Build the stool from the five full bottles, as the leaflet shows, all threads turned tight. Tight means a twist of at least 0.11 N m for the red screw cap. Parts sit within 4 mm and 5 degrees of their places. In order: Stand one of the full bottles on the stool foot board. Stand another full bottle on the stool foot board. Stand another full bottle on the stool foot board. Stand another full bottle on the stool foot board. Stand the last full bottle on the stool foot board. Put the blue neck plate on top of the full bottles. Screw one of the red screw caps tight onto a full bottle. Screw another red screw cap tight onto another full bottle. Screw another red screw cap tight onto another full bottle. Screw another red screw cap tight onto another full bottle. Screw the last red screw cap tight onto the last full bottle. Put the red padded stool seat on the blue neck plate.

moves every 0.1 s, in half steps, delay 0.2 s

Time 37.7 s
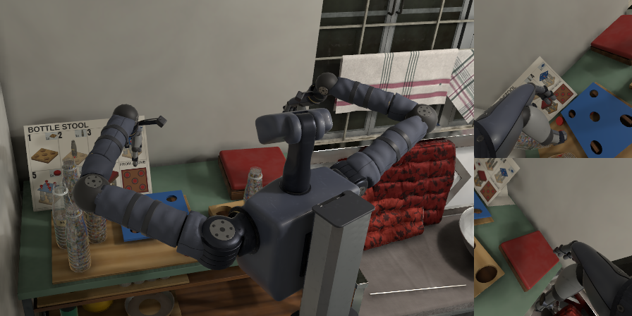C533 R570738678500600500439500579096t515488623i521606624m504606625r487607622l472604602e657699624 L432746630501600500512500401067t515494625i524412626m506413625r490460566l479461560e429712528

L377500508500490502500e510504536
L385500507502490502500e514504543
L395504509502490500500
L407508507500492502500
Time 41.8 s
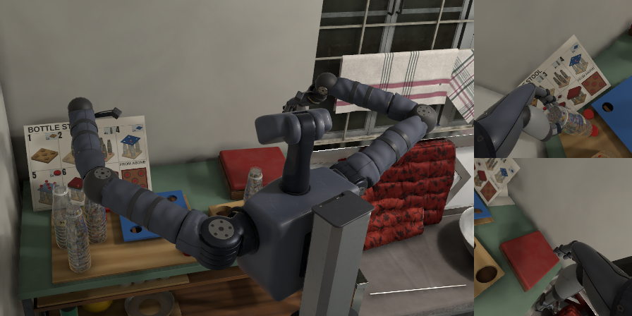C533 R570738678500600500439500579096t515488623i521606624m504606625r487607622l472604602e657699624 L408745637499600500519500402029t515476624i524433625m506432625r490457556l478459551e432712538

L608498520500514500500i498511497m500509497
L608498520500514500500t502480494
L610496520500514498500
L610498520500514498500e514488525
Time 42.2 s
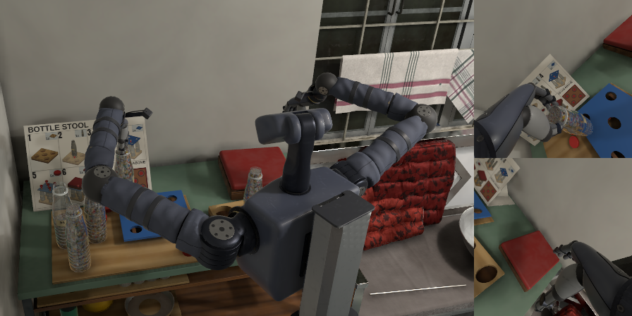C533 R570739678500600500439500579096t515488623i521606624m504606625r487607622l472604602e657699624 L432746641499600500509500400029t515476624i524432625m506432625r490457556l478459551e433710539

L610498520500514500500t502478494i499513497m500510496e517484528
L610498519500514500500t502477493i498513496m500511496e520486534
L610498519500514500500e524486537
L609498518500514500500e527488542
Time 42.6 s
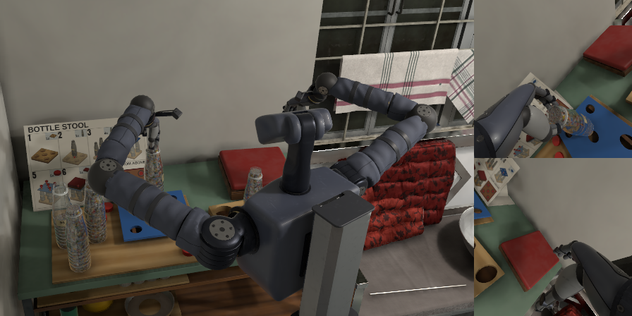C533 R570739678500600500439500579096t515488623i521606624m504606625r487607622l472604602e657699624 L457745645499600500498500400029t515476624i524433625m506432625r490457556l478459551e437707545

L609498518500514500500e530490544
L609498518500514498500e534488545
L611498517500512498500
L611498515500512500500
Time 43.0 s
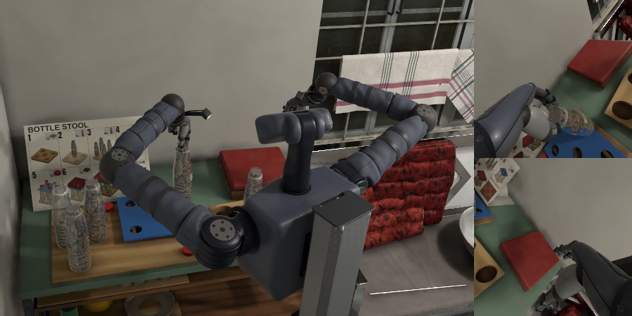C533 R570739678500600500439500579096t515488623i521606624m504606625r487607622l472604602e657699624 L481745649499600500487500401029t515476624i523433625m506432625r490457556l478459551e443705555

L609500514500514500500
L609500514500514500500e550490548
L610498512500514498500e553488544
L610498508500514498500e555490543
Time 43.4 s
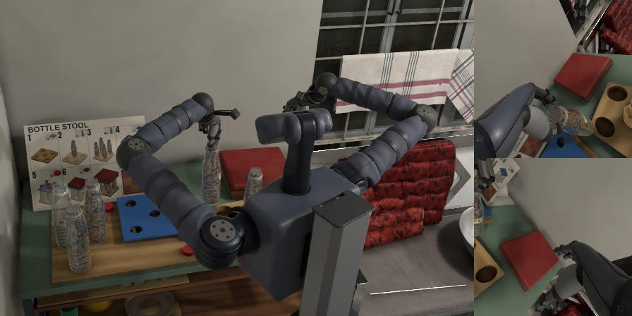C533 R570739678500600500439500579096t515488623i521606624m504606625r487607622l472604602e657699624 L505746653500600500478500403029t515476624i523433625m506432625r490457556l478459551e454703565

L611498506500512500500
L609502506500512500500
L603508505502514500500
L585514502502512500500
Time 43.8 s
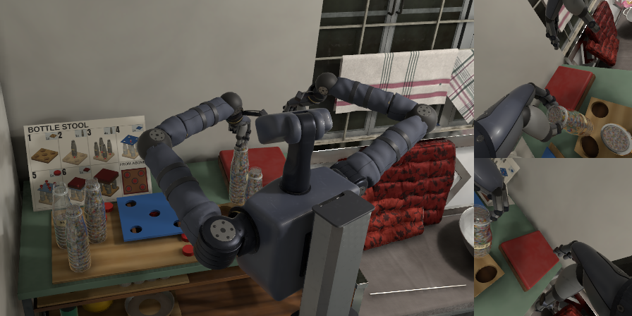C533 R570739678500600500439500579096t515488623i521606624m504606625r487607622l472604602e657699624 L530746654500600499468499405029t515476624i523433625m506432625r490457556l478459551e467701575

L561514499500508498500
L529508499
L506500499
hold
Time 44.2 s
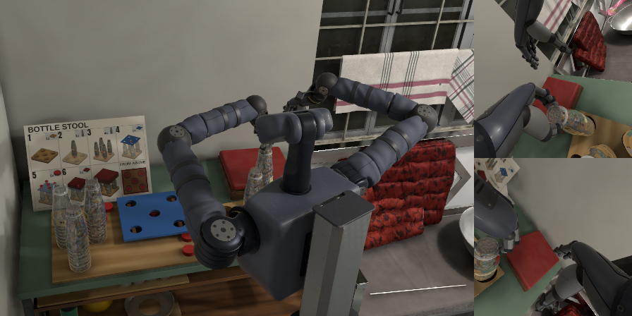C533 R570739678500600500439500579096t515488623i521606624m504606625r487607622l472604602e657699624 L547749655500600499461500408029t515476624i523433625m506432625r490457556l478459551e475703580

hold
hold
L500500500
L500506500e502494498
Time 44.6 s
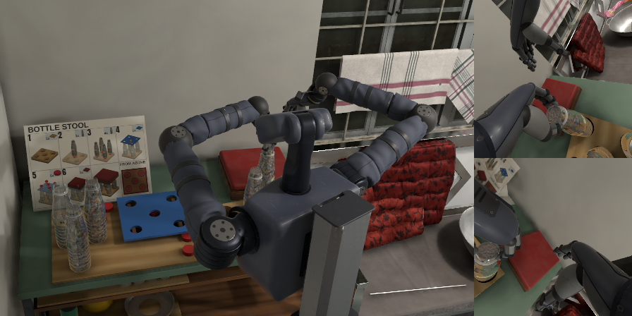C533 R570739678500600500439500579096t515488623i521606624m504606625r487607622l472604602e657699624 L546749655500600500461500408029t515476624i523433625m506432625r490457556l478459551e475703580

L500512502e504498501
L500514502
L500518500
L500524498
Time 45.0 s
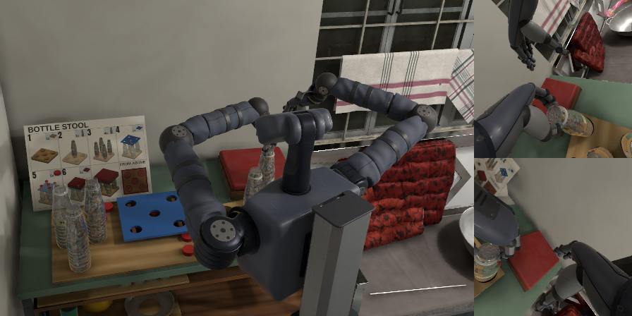C533 R570739678500600500439500579096t515488623i521606624m504606625r487607622l472604602e657699624 L546751655500600500461500408029t515476624i523433625m506432625r490457556l478459551e476703580

L498524498
L498520498
L498514498
hold
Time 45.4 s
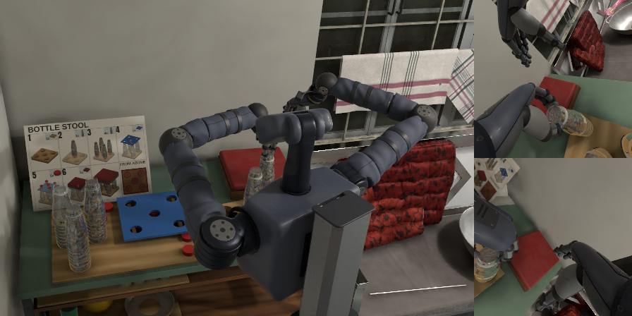C533 R570739678500600500439500579096t515488623i521606624m504606625r487607622l472604602e657699624 L546756655500600500461500408029t515476624i523433625m506432625r490457556l478459551e475706580

hold
Lt502475493m500511496
L500502500
L500504500t502481495i499510497m500508497
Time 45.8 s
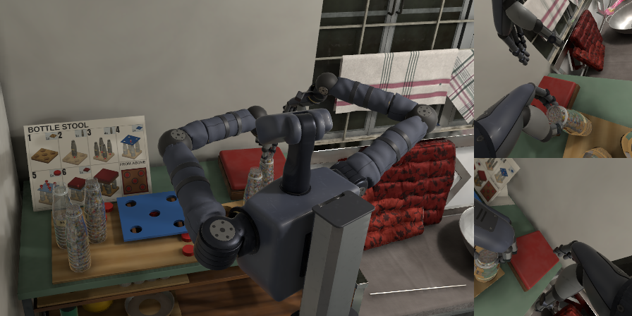C533 R570738678500600500439500579096t515488623i521606624m504606625r487607622l472604602e657699624 L546757655500600500461500408029t515477624i524433625m506432625r490457556l478459551e475706580

L500502500t501494499i500503499m500503499
L500498500t500501500i500499500m500499500
L500496500t500502500i500498500m500498500
L500490500t500503500i500497500m500497500
L500468500t500503500i500496500m500496500
L491448496t500510500i500488500m500488500r500502504l500500503
L451454481500496502500t500513500i500484500m500484500r500501504l500501503e466472473
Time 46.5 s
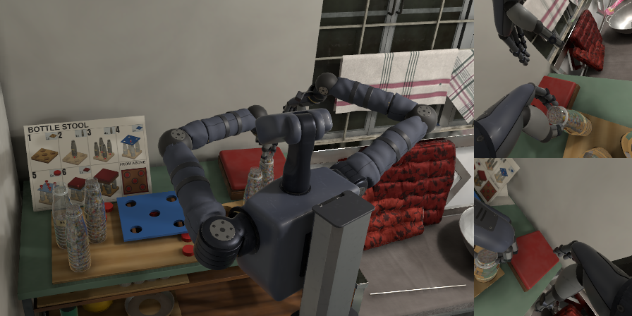C533 R570739678500600500439500579096t515488623i521606624m504606625r487607622l472604602e657699624 L546755655500600500461500408036t515480624i524430625m506429625r490457556l478459551e475705580

L407472466500492500500r500502507l501502506e428478452
L384488458500490500500l500501503e410492438
L378498455500490500500r500500503l500500503e411502433
L380500457498490500500r500500502l500500502e417506430
